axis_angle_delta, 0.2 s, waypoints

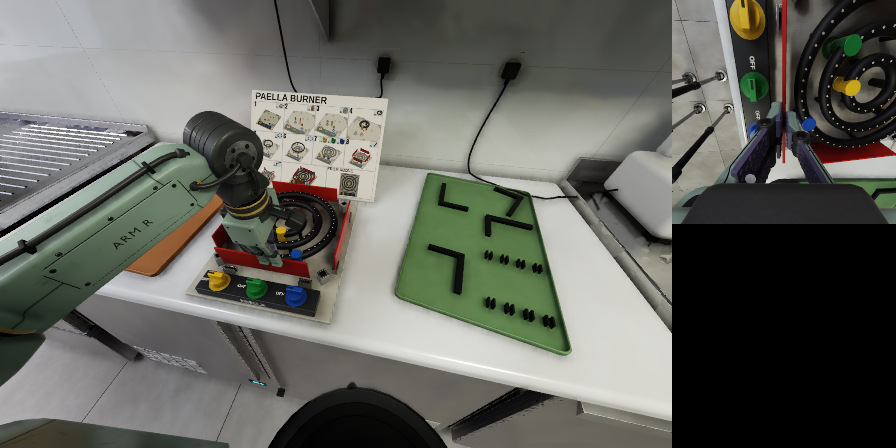R 522 203 107, 14 0 -99, 99 -1 14, 3. Base. Head 11 43. Camera 237 16 487, 72 14 -68, 20 -98 0

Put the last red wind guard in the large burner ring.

position: 0.0 0.2 -0.8; rotation: 0.83 -0.45 -0.33 0.1; gripper: 0.0
base: 0.0 0.0 0.0
head: -0.2 0.0
